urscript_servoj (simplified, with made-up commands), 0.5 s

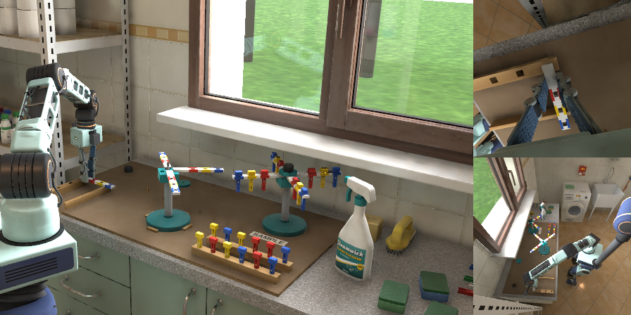R joints -61 59 -14 59 14 63 118, 404 532 953, -1 1 -100, 94 33 -1, 19. Torso joints 431. Base. Camera -347 -1251 1695, 59 74 -33, 79 -61 4
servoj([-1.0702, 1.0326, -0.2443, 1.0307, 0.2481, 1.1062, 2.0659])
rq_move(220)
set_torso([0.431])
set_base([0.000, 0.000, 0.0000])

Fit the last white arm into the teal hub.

servoj([-1.0287, 0.8700, -0.1893, 1.1073, 0.1594, 1.1792, 1.7195])
rq_move(255)
